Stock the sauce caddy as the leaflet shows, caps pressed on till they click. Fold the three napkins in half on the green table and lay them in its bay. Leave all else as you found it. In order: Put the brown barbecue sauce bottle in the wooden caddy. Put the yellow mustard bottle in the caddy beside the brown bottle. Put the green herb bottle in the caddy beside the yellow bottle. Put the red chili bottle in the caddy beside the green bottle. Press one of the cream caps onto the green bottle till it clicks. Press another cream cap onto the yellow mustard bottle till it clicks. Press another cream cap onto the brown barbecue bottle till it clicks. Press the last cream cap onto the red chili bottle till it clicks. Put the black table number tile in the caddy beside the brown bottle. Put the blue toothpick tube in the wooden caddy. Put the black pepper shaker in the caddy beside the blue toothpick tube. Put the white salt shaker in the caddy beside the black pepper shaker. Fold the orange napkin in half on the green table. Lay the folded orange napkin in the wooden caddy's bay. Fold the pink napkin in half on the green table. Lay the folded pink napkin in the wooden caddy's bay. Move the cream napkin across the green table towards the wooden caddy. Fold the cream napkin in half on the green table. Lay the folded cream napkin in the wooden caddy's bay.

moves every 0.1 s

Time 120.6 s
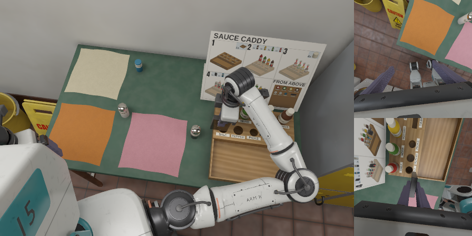C567 R542716338500600500486500401017e577673276 L390707299500600500593500537128e328649258

R548501497e503489474
R548501498500500500500e501482477
R548501499e500483480
R548500499
R548500498
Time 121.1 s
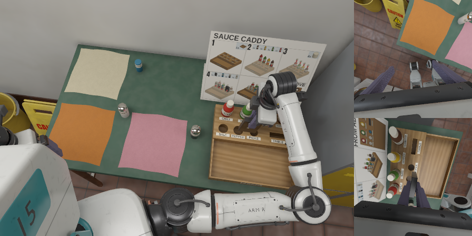C567 R569716337499600500486500401017e578666264 L390707299500600500593500537128e328649258

R547501498
R547501498
R547502498
R543506498e500502504
R535511499e500503504
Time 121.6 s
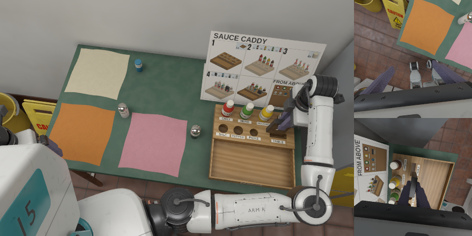C567 R595718335499600500486500401017e578665264 L390707299500600500593500537128e328649258

R521517500e500502501
R509521500e500502498
R502517501500500499500e500503497
R500511501
R499506500
